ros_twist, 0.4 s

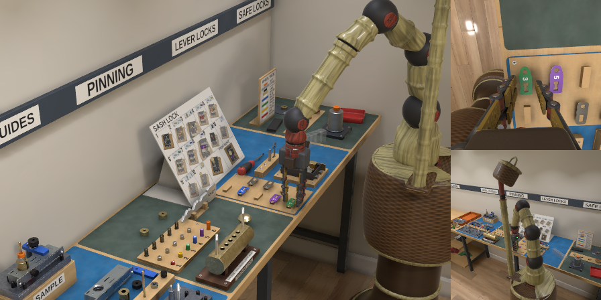R 333 406 32, 0 1 -100, 100 0 0, 36. Base. Camera -405 2231 1137, 43 -79 -43, -88 -48 0

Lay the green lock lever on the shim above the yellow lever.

twist: {linear: {x: -0.002, y: 0.000, z: 0.000}, angular: {x: 0.00, y: 0.00, z: 0.00}}
gripper: {position: 0.018}
cmd_vel: {linear: {x: 0.000, y: 0.000}, angular: {z: 0.000}}
